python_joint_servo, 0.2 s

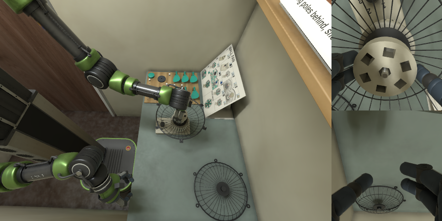R joints -10 -27 125 -41 -79 -83, 375 -240 207, 34 7 -94, -21 98 -1, 34, tips 0 -26 146, 12 25 146, -12 25 147. L joints -17 21 72 -38 -88 -96, 595 126 171, -1 -2 -100, 40 92 -3, 66, tips 0 40 145, 12 -42 146, -12 -43 146. Torso joints 817. Base. Camera 521 -272 877, -1 51 -86, 100 3 0
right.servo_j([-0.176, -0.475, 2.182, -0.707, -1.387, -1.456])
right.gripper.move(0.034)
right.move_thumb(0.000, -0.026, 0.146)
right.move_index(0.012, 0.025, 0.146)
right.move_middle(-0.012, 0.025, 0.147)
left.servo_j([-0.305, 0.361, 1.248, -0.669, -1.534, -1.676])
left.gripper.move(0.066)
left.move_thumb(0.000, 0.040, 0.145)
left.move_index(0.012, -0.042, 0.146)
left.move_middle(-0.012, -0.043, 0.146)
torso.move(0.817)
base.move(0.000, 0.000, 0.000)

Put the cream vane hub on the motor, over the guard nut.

right.move_thumb(0.000, -0.027, 0.145)
left.servo_j([-0.305, 0.360, 1.238, -0.669, -1.526, -1.669])
left.gripper.move(0.051)
left.move_thumb(0.000, 0.020, 0.141)
left.move_index(0.012, -0.024, 0.144)
left.move_middle(-0.012, -0.025, 0.144)
